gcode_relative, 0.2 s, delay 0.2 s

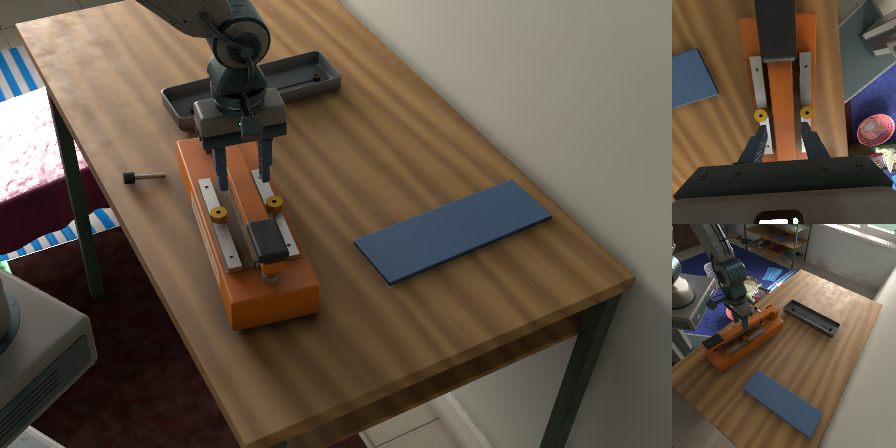R 427 -191 133, 1 0 -100, -78 63 -1, 48. Base. Camera -327 -757 909, 64 36 -68, 52 -86 4

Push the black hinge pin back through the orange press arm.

G91 G1 X2.3 Y26.4 Z0.6 A0.4 B-0.3 C7.4 S33.5
